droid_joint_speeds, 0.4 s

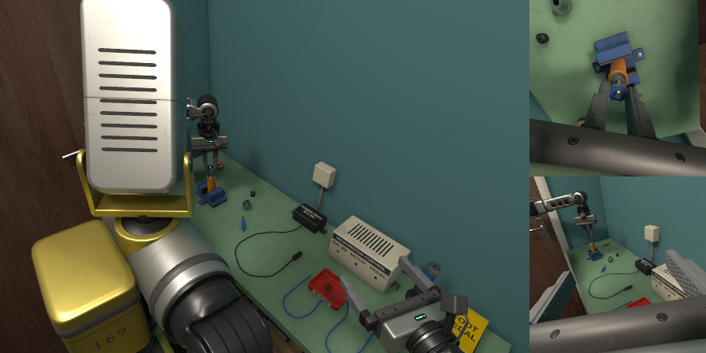R joints -4 42 38 123 -53 79 -48, 334 -256 299, 34 94 -7, 94 -33 10, 110. L joints 81 81 -76 109 -90 94 -87, 379 398 141, 1 0 -100, -91 41 0, 20. Torso joints 397. Base. Camera -71 -407 766, 53 61 -59, 79 -62 6

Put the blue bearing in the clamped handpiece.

[-0.01, -0.01, 0.00, 0.00, 0.00, 0.00, -0.01, 0.00, -0.05, 0.00, 0.03, 0.00, -0.01, -0.01, 2.19, 1.00, 0.005, 0.000, 0.000, 0.000]
